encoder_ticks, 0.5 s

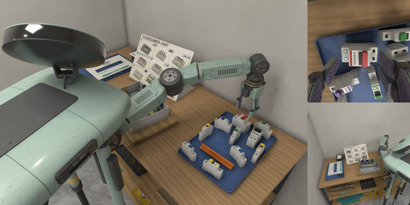R joints 20 111 98 44 70 100 -37, 719 -449 118, 0 0 -100, -45 -89 0, 68. Torso joints 571. Base. Camera -183 -508 829, 65 42 -63, 51 -86 -4
2272,3309,3165,2546,2841,3180,1630,68,571,0,0,2048

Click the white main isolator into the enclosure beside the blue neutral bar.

2269,3303,3167,2554,2843,3173,1624,53,571,0,0,2048
